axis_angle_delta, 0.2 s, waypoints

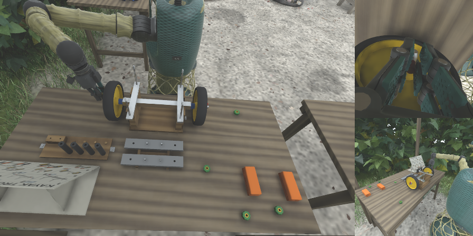R 568 -400 146, 3 20 -98, -99 10 -1, 11. Base. Camera 1142 -130 768, -57 11 -82, 9 99 8

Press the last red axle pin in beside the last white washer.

position: 0.0 0.0 -1.0; rotation: -0.72 0.61 -0.35 1.1; gripper: 0.0
base: 0.0 0.0 0.0
